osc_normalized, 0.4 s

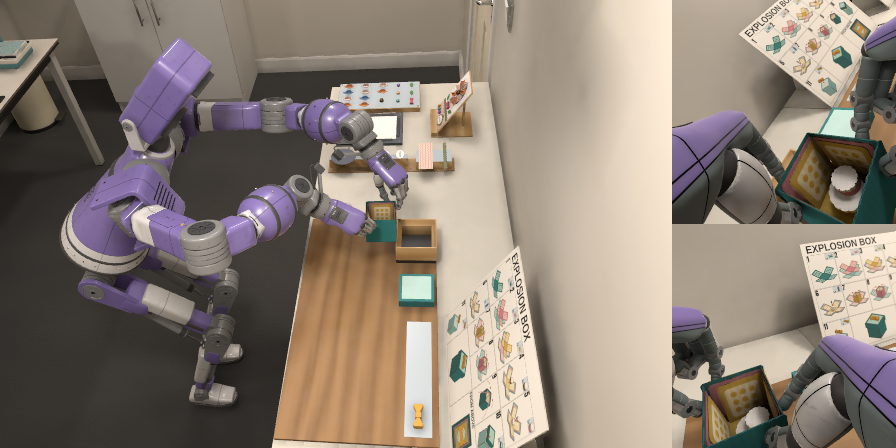R 639 -128 152, 40 47 -79, 76 -65 0, 9, tips 15 30 125, 15 65 126, 6 44 73, -10 40 65. L 706 -62 156, 7 -8 -99, -75 65 -10, 10, tips 15 -30 124, 15 -66 126, 7 -43 73, -10 -40 65. Base. Camera 690 -1234 1269, -8 70 -71, 100 2 -10

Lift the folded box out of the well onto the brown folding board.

[-0.166, -0.112, -0.018, -0.001, 0.001, 0.092, 0.84, 0.000, 0.000, 0.000, 0.000, 0.000, 0.000, 0.000, 0.000, 0.000, 0.000, 0.000, 0.000, -0.188, -0.084, -0.019, -0.001, -0.002, 0.094, 0.82, 0.000, 0.000, 0.000, 0.000, 0.000, 0.000, 0.000, 0.000, 0.000, 0.000, 0.000, 0.000, -0.002, 0.000, 0.000]
